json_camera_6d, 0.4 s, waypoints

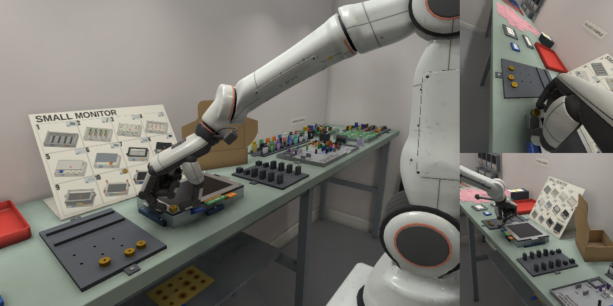R -137 141 657, -4 97 25, -99 0 -15, 12, tips 24 43 154, 24 91 157, 8 62 105, -14 57 94, -31 56 84. Base. Camera 339, -2 -97 -25
{"arm": {"position": [-0.137, 0.141, 0.657], "rotation": [0.147, 0.254, -0.956, -0.988, -0.002, -0.153], "gripper": 0.012, "thumb": [0.024, 0.043, 0.154], "index": [0.024, 0.091, 0.157], "middle": [0.008, 0.062, 0.105], "ring": [-0.014, 0.057, 0.094], "little": [-0.031, 0.056, 0.084]}, "base": [0.000, 0.000, 0.000]}

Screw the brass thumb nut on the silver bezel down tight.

{"arm": {"position": [-0.138, 0.143, 0.656], "rotation": [0.687, 0.175, -0.705, -0.726, 0.132, -0.675], "gripper": 0.010, "thumb": [0.024, 0.046, 0.155], "index": [0.024, 0.088, 0.157], "middle": [0.008, 0.062, 0.106], "ring": [-0.014, 0.058, 0.093], "little": [-0.030, 0.056, 0.084]}, "base": [0.000, 0.000, 0.000]}
